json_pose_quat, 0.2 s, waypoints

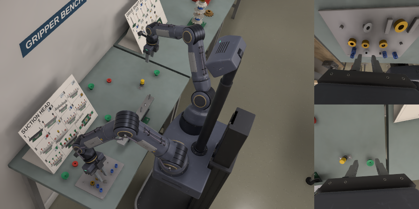R 480 -417 133, 0 0 -100, -7 -100 0, 51. L 338 374 47, -51 6 -86, -11 -99 0, 29. Base. Camera -67 1016 1571, 19 -60 -77, -90 -43 12
{"right": {"position": [0.480, -0.417, 0.133], "rotation": [0.000, 0.999, -0.037, -0.002], "gripper": 0.051}, "left": {"position": [0.338, 0.374, 0.047], "rotation": [0.014, -0.962, 0.055, 0.265], "gripper": 0.029}, "base": [0.000, 0.000, 0.000]}

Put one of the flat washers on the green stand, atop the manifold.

{"right": {"position": [0.481, -0.422, 0.132], "rotation": [0.004, 0.997, -0.076, -0.001]}, "left": {"position": [0.339, 0.374, 0.047]}}
